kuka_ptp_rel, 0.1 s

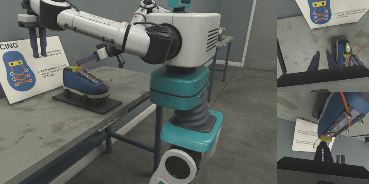R joints 110 8 -118 116 -156 73 116, 542 66 1049, 88 29 -38, -31 95 0, 6. L joints 106 25 -89 53 95 -101 -152, 610 229 1108, 9 0 -100, -2 -100 0, 28. Torso joints 375. Base. Camera -227 812 1301, 46 -81 -37, -86 -50 1

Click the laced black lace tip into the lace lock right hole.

R: PTP_REL {A1 -0.03, A2 0.00, A3 -0.01, A4 -0.01, A5 -0.06, A6 0.01, A7 0.02}
R: GRIP(21.3)
